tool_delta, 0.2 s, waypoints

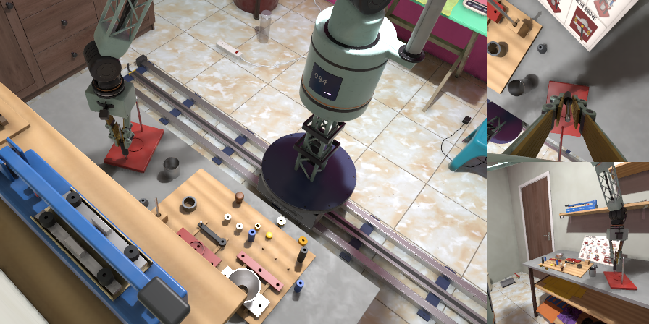R -323 1138 911, 0 100 0, -97 0 24, 21. Camera 1262, 6 80 59, 100 -7 0

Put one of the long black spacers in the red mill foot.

R501500524500500500490
